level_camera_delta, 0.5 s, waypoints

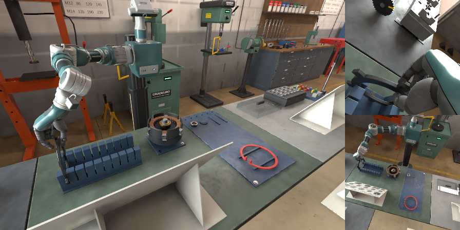R -386 371 448, 0 100 0, -87 0 -49, 7, tips 15 32 124, 15 63 125, 6 43 74, -10 40 66, -21 39 59. Base. Camera 524, 1 49 87, 100 -2 0

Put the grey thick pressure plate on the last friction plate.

R501502499500500500501t500500500i500500500m500500501r500500500l499500500 B500500500
